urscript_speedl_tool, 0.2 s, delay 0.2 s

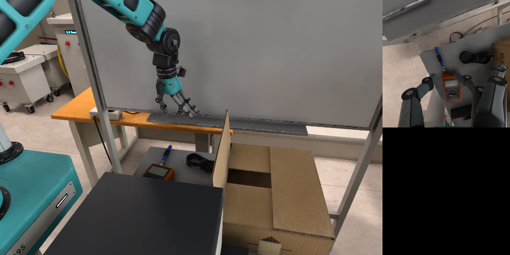R -80 394 727, 2 100 3, 88 0 -47, 29, tips 0 -23 122, 19 84 111, 0 21 123, -19 85 109. Camera 1270, -2 53 85, 100 4 0

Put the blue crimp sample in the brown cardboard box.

speedl(in_tool([0.043, -0.056, 0.197, 0.02, -0.07, -0.33]), a=5)
rq_move(182)
set_thumb([0.000, 0.000, 0.000])
set_index([0.000, 0.000, 0.000])
set_middle([0.000, 0.000, 0.000])
set_ring([0.000, 0.000, 0.000])
